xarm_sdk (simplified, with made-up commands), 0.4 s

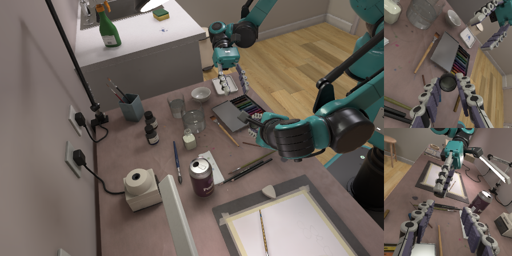R 488 -384 922, 45 83 -33, 89 -40 20, 50. L 533 -256 875, -37 -72 -59, -63 -27 73, 28. Camera 948 117 1408, -35 -64 -69, -80 59 -14
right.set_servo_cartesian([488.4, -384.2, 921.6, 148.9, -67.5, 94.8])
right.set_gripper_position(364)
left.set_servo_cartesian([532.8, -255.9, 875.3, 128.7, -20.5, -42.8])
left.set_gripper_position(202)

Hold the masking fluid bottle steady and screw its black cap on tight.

right.set_servo_cartesian([502.3, -378.8, 916.2, 104.6, -63.9, 138.3])
left.set_servo_cartesian([539.6, -288.4, 897.2, 107.6, -27.2, -36.0])
left.set_gripper_position(132)
